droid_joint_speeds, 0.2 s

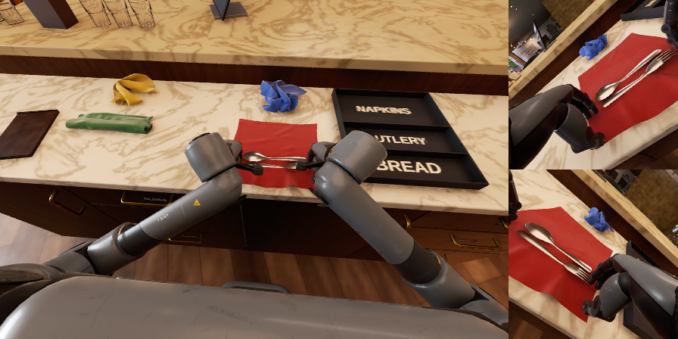R joints 8 36 -35 138 9 -96 50, 449 -135 34, -4 0 -100, 100 1 -4, 31, tips 17 23 123, 26 71 124, 6 71 124, -15 71 121. L joints 12 32 -45 135 1 -98 56, 444 90 26, 0 0 -100, -100 -1 0, 37, tips 17 -20 123, 26 -73 125, 6 -74 125, -15 -74 121. Torso joints 687. Base. Head 5 56. Camera 121 6 510, 56 5 -83, 8 -100 0

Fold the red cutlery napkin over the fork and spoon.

[-0.13, 0.05, -0.06, 0.04, -0.17, 0.16, 0.03, 0.66, 0.000, 0.000, 0.000, 0.000, 0.000, 0.000, 0.000, 0.000, 0.000, 0.000, 0.000, 0.000, -0.02, 0.01, -0.02, -0.01, -0.02, 0.03, 0.01, 0.62, 0.000, 0.000, 0.000, 0.000, 0.000, 0.000, 0.000, 0.000, 0.000, 0.000, 0.000, 0.000, 0.000, 0.000, 0.000, 0.00, 0.00, 0.00]
